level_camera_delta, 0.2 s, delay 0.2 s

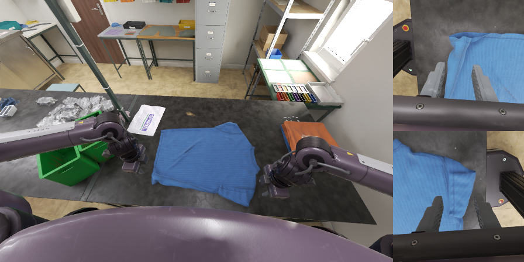R 285 588 132, 0 100 0, -8 0 -100, 44. L -249 590 222, 0 100 0, 7 0 100, 38. Base. Head 4 54. Camera 800, 0 81 59, 100 0 0

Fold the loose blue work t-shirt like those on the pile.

R499532499 L500531500 B500500500
